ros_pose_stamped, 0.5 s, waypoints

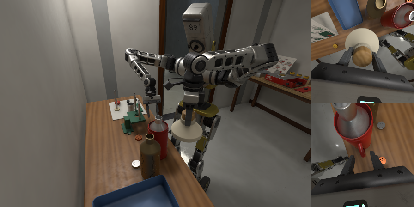R 370 -91 214, 28 42 -86, 84 -55 0, 46. L 510 239 420, 0 0 -100, -85 -53 0, 55. Base. Camera 951 494 753, -63 -61 -48, -70 71 1
right_pose: {position: {x: 0.3696, y: -0.0909, z: 0.2144}, orientation: {x: -0.850, y: -0.457, z: -0.230, w: 0.126}}
right_gripper: {position: 0.0460}
left_pose: {position: {x: 0.5101, y: 0.2394, z: 0.4199}, orientation: {x: 0.873, y: -0.487, z: 0.000, w: 0.001}}
left_gripper: {position: 0.0551}
base: {forward: 0.0000, left: 0.0000, turn_left: 0.000}

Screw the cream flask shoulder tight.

right_pose: {position: {x: 0.3649, y: -0.1004, z: 0.1943}, orientation: {x: -0.836, y: -0.484, z: -0.225, w: 0.129}}
left_pose: {position: {x: 0.5098, y: 0.2393, z: 0.4204}, orientation: {x: 0.873, y: -0.487, z: 0.000, w: 0.000}}
left_gripper: {position: 0.0451}
base: {forward: 0.0000, left: -0.0001, turn_left: 0.000}
